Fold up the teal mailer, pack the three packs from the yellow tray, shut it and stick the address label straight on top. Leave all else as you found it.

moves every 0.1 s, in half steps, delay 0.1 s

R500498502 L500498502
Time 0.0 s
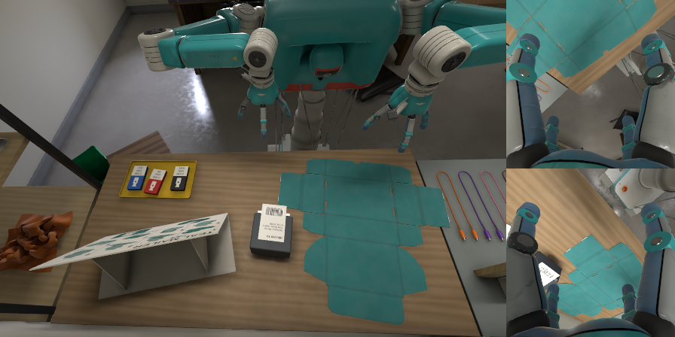C558 R497638383500600500600500497126t500427623i572500623m500572623r428500623e429595407 L583631361500600500400500503126t500573623i573500623m500427623r427500623e648589389

E490499
E466497
E432495
E401493
L500496502 E380491
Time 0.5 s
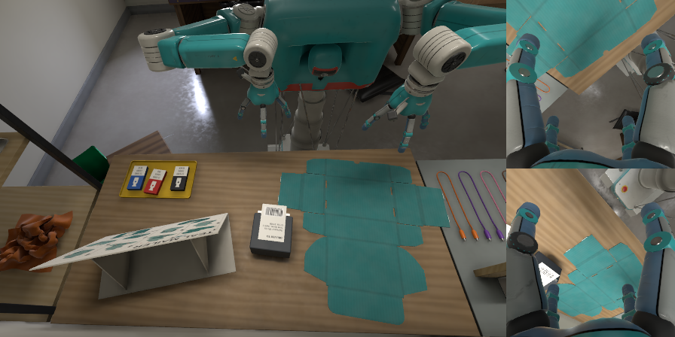C558 R497638383500600500600500497126t500427623i572500623m500572623r428500623e429595407 L583631361500600500400500503126t500573623i573500623m500427623r427500623e648589389

E376491
E389492
E418494
hold
hold
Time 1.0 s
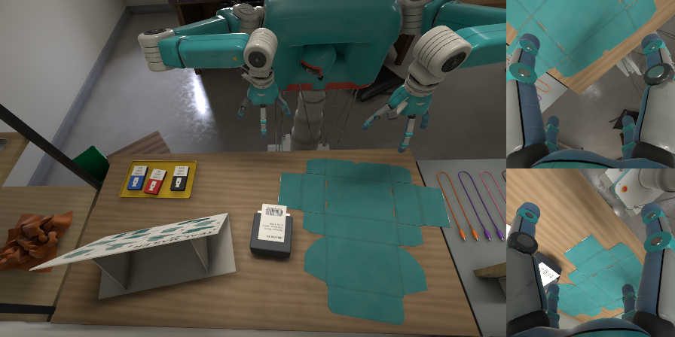C558 R497638383500600500600499497126t500427623i572500623m500572623r428500623e429595407 L583631361500600500400500503126t500573623i573500623m500427623r427500623e648589389

hold
hold
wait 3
E504502
E524509
E555520
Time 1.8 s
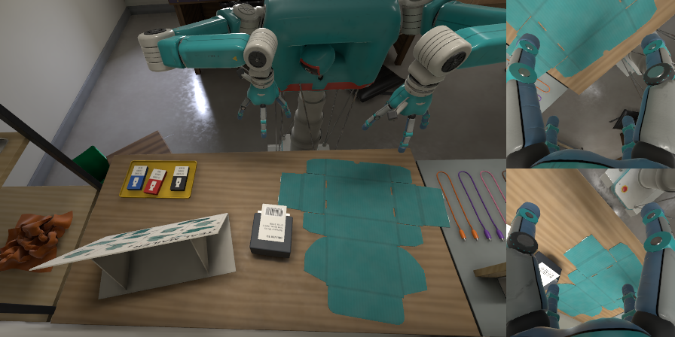C558 R497638383500600500600499497126t500427623i572500623m500572623r428500623e429595407 L583631361500600500400500503126t500573623i573500623m500427623r427500623e648589389

E589532
E617541
E633547
E636548
E624544
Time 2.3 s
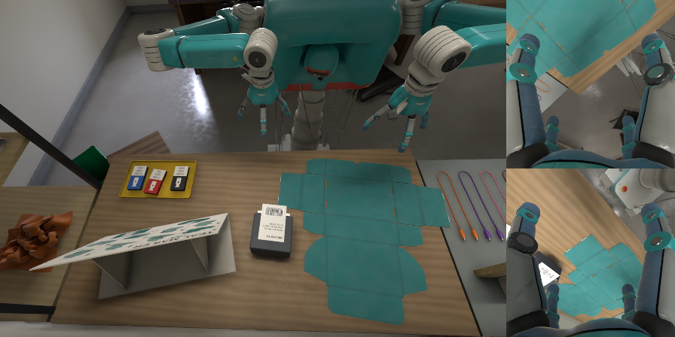C558 R497638383500600500600499497126t500427623i572500623m500572623r428500623e429595407 L583631361500600500400500503126t500573623i573500623m500427623r427500623e648589389

E598535
E562523
hold
hold
hold
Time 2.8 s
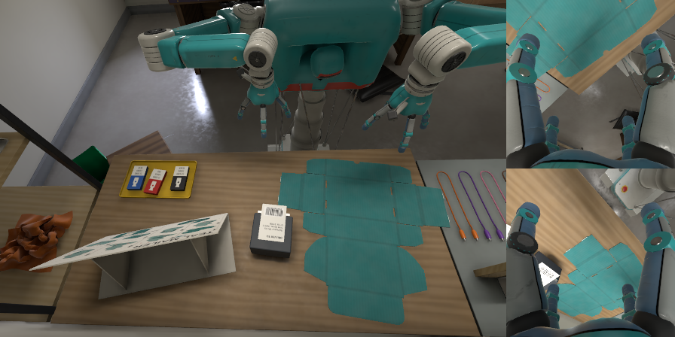C558 R497638383500600500600500497126t500427623i572500623m500572623r428500623e429595407 L583631361500600500400500503126t500573623i573500623m500427623r427500623e648589389

hold
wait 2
R500496502
R500488502e501504496 L500490502e500500498
R500472502e502502492 L500474502e499494496
R502460502e504492493 L500458502e498480498
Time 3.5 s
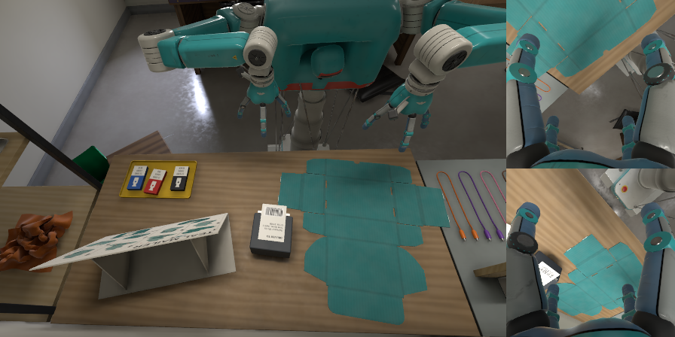C558 R497636383501600500600499497126t500427623i572500623m500572623r428500623e429596407 L583630361500600500400500503126t500573623i573500623m500427623r427500623e648589389

R502450502e506486493 L499448504e496474497
R500448502e506482493 L502446502e496472497
R500452502e505478495 L500452502e498470498
R500466502e503480496 L500466502e500474498
R500482502e503496496 L500482502e500488498
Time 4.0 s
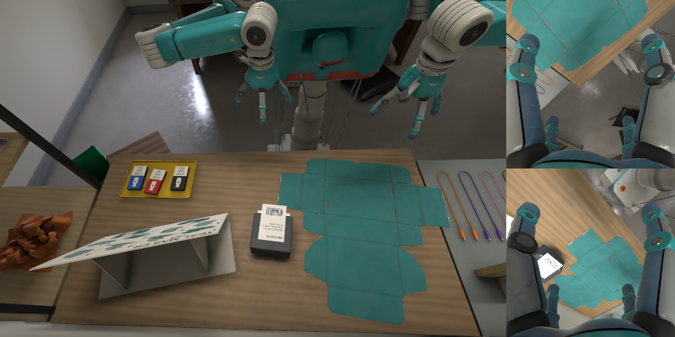C558 R497624383501600500600499496126t500427623i572500623m500572623r428500623e431591405 L583617361500600500400500502126t500573623i573500623m500427623r427500623e647582388

Re503506496 Le498504498
hold
hold
R502496502
hold
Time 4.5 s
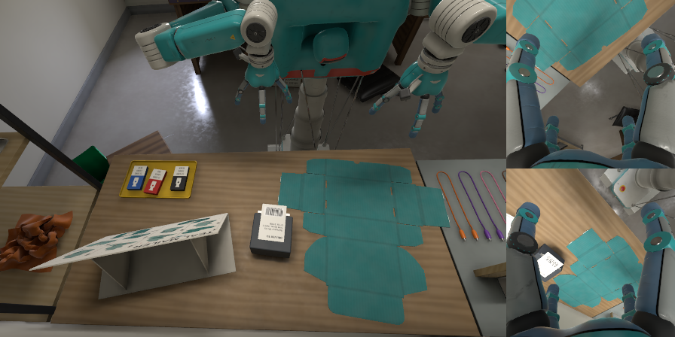C558 R497623383500600500600500497126t500427623i572500623m500572623r428500623e431591405 L583616361500600500400500503126t500573623i573500623m500427623r427500623e646581387

B507500496
B520500488
B529499479
B528500478
B519499486
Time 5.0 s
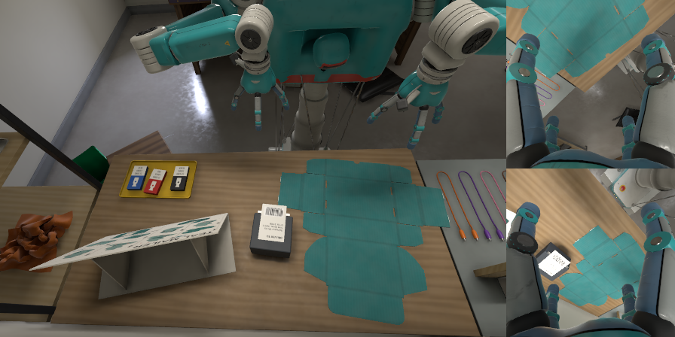C558 R493623376501600500600499492126t500427623i572500623m500572623r428500623e429591401 L578616350500600500400500507126t500573623i573500623m500427623r427500623e644581377

hold
hold
hold
hold
hold
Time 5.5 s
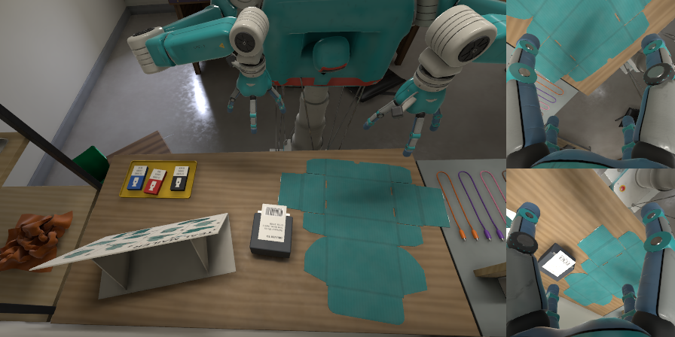C558 R492623374501600499600499491126t500427623i572500623m500572623r428500623e427591400 L576616347500600500400500508126t500573623i573500623m500427623r427500623e641581370

L501498504
hold
hold
hold
B500500500
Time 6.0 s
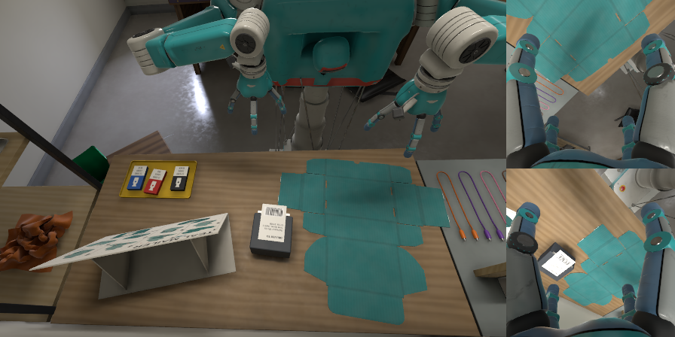C558 R492623374501600500600499491126t500427623i572500623m500572623r428500623e427591399 L577616347500600500400500508126t500573623i573500623m500427623r427500623e642581370

hold
L497498506502500502500
L491504507507500507500
L485510508510502512500e506506501
L480512511513502518500e510508502
